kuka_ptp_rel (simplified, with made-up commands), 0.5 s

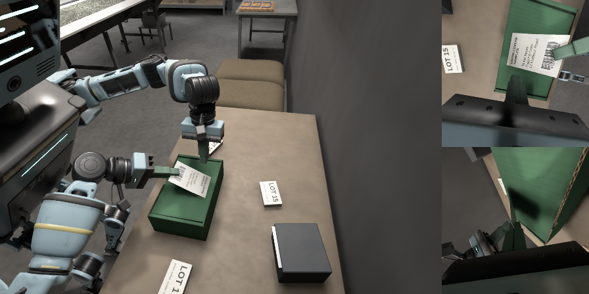R joints 112 24 -72 123 -149 76 169, 545 34 140, 74 49 -46, -53 1 -85, 0. L joints 139 23 -89 72 108 -90 -41, 614 103 139, 0 -22 -98, -100 2 0, 0. Torso joints 275. Base. Camera 772 -350 625, -16 72 -68, 98 20 -3

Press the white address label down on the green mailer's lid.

R: PTP_REL {A1 -7.65, A2 -1.00, A3 2.41, A4 1.72, A5 -5.43, A6 1.85, A7 -2.94}
R: GRIP(0.3)
L: PTP_REL {A1 -0.50, A2 -11.93, A3 -3.32, A4 -8.75, A5 -2.93, A6 -0.86, A7 2.24}
